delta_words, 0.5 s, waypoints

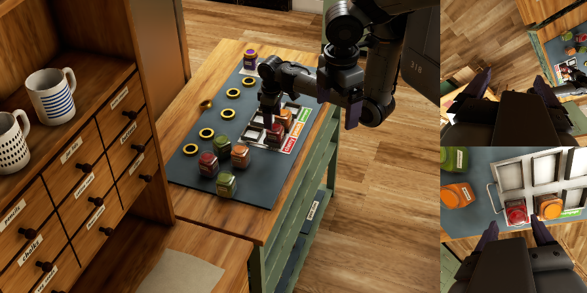R 81 1206 1451, 0 100 0, 41 0 91, 70. L 191 750 919, 0 100 0, -43 0 90, 94. Base. Camera 1333, -6 67 74, 100 8 0

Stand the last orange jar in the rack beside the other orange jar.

R left 88 up 1 near 71 tipaway 0 L right 0 B500500500
